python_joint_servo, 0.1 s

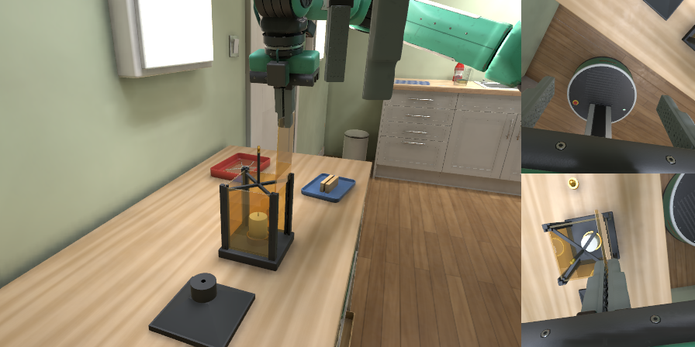R joints 114 40 -106 96 105 -99 -12, 593 -249 295, -8 -18 -98, -90 43 -1, 2. L joints 118 22 -95 87 -64 97 -114, 576 51 403, 0 0 -100, 0 -100 0, 110. Torso joints 665. Camera 686 372 434, -7 -93 -37, -100 7 1
right.servo_j([1.982, 0.702, -1.845, 1.669, 1.828, -1.731, -0.211])
right.gripper.move(0.002)
left.servo_j([2.059, 0.378, -1.654, 1.525, -1.125, 1.690, -1.987])
left.gripper.move(0.110)
torso.move(0.665)

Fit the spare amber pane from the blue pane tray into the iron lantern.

right.servo_j([1.976, 0.687, -1.851, 1.663, 1.825, -1.739, -0.205])
right.gripper.move(0.000)
